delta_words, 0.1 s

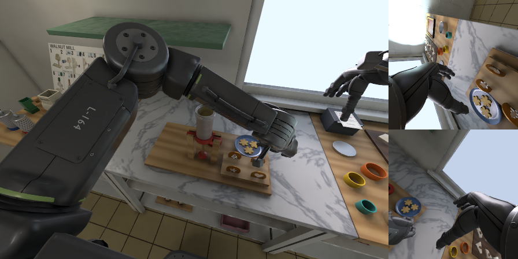R 343 220 300, 0 100 0, 25 0 97, 81, tips 13 -10 103, 18 89 104, 3 90 105, -11 90 102, -24 88 86. L 253 396 300, -2 79 61, -95 -20 24, 72, tips 13 3 105, 20 -82 105, 5 -82 105, -8 -34 55, -18 -33 50. Base. Head 14 46. Camera 1359, 0 72 70, 100 0 0

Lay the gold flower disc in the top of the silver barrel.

R right 0 L left 1 down 35 tipaway 0 close 1t500500500i500500500m500500500l500500500 B500500500
